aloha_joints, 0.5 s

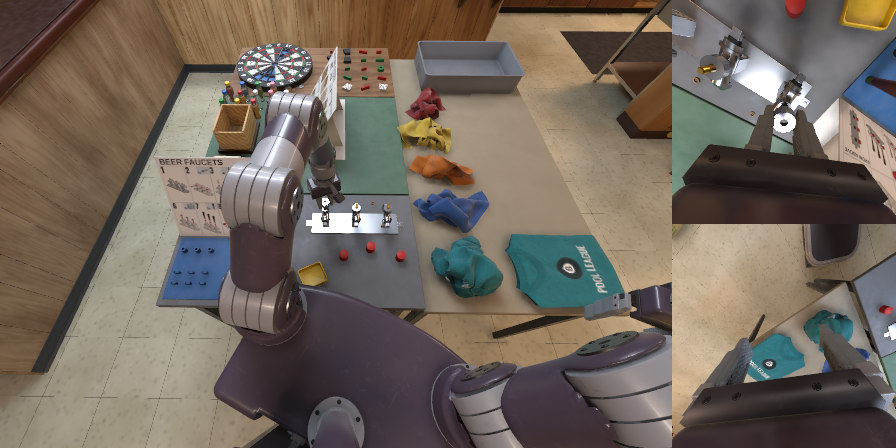R joints 43 25 -5 119 0 42 -43, 323 -433 360, 0 0 -100, 0 100 0, 94. L joints 13 39 40 75 0 25 33, 464 283 148, 1 0 -100, -73 68 0, 29. Torso joints 914. Base. Head 25 60. Camera 4 27 917, 45 21 -87, 42 -91 0
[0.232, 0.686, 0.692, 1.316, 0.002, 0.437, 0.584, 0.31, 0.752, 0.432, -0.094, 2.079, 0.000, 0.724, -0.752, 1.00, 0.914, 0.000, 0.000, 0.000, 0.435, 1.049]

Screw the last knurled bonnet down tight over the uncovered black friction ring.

[0.231, 0.699, 0.694, 1.308, -0.002, 0.431, 0.588, 0.26, 0.751, 0.433, -0.094, 2.079, 0.000, 0.725, -0.751, 1.00, 0.914, 0.000, 0.000, 0.000, 0.435, 1.048]
